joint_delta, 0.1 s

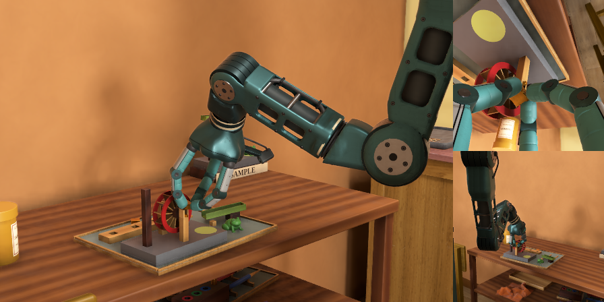R joints -43 8 111 -32 -94 -97, 412 260 98, 17 34 -92, -76 64 10, 11, tips 0 -17 152, 6 3 147, -15 9 152. Torso joints 637. Camera -563 690 412, 87 -44 -21, -45 -89 0

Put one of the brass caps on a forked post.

R499503494500503503489t500509496i500500500m510494495
